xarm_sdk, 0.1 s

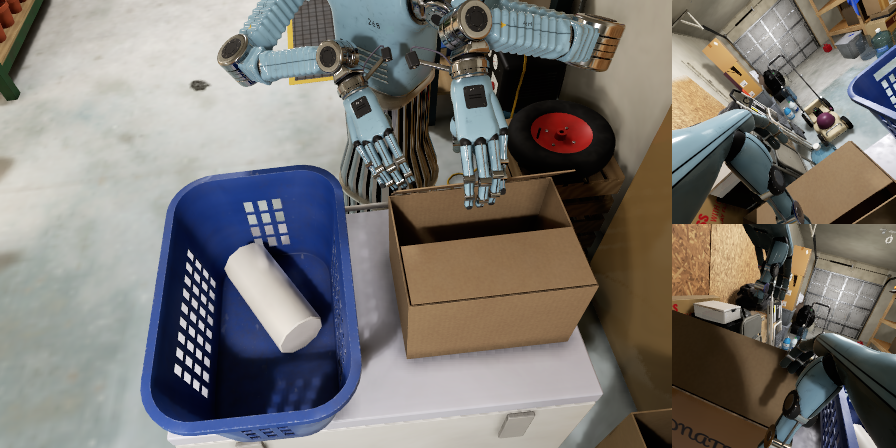R 337 293 340, -26 32 -91, 65 76 9, 108, tips 16 23 126, 25 155 127, 6 156 127, -11 156 122, -28 156 103. L 376 466 443, 0 1 -100, -71 -70 0, 108, tips 16 -23 126, 25 -156 127, 6 -155 127, -11 -156 122, -28 -154 105. Camera 975 764 1155, -42 -45 -79, -65 76 -9
right.set_servo_cartesian([337.4, 292.6, 339.8, 174.6, -23.9, 141.6])
right.set_gripper_position(850)
right.move_thumb(16.1, 22.8, 126.3)
right.move_index(24.8, 155.0, 127.4)
right.move_middle(6.5, 155.7, 127.4)
right.move_ring(-11.2, 155.7, 122.5)
right.move_little(-28.0, 155.9, 103.0)
left.set_servo_cartesian([376.1, 465.7, 442.8, -179.8, 0.3, -45.2])
left.set_gripper_position(850)
left.move_thumb(16.4, -23.5, 126.4)
left.move_index(24.9, -155.5, 127.4)
left.move_middle(6.4, -155.4, 126.9)
left.move_ring(-11.4, -156.3, 122.3)
left.move_little(-27.5, -153.8, 104.7)

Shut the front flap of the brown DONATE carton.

right.set_servo_cartesian([350.6, 311.5, 325.2, 179.8, -17.5, 136.2])
right.move_index(24.9, 155.3, 127.3)
right.move_middle(6.6, 155.1, 127.3)
right.move_ring(-11.4, 155.8, 122.5)
left.set_servo_cartesian([376.1, 465.4, 443.0, -179.9, 0.2, -45.2])
left.move_thumb(16.4, -22.4, 126.0)
left.move_index(24.8, -155.4, 127.4)
left.move_middle(6.4, -154.8, 127.4)
left.move_ring(-11.5, -156.5, 122.2)
left.move_little(-27.5, -156.3, 102.4)
